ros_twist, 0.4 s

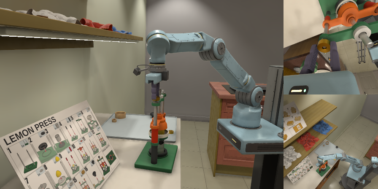R 621 329 305, 0 1 -100, -39 -92 -1, 29. Base. Camera 733 1178 495, -6 -97 -22, -100 6 1

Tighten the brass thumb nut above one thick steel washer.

twist: {linear: {x: -0.017, y: 0.016, z: 0.000}, angular: {x: 0.01, y: 0.01, z: -1.63}}
gripper: {position: 0.024}
cmd_vel: {linear: {x: 0.000, y: 0.000}, angular: {z: 0.000}}
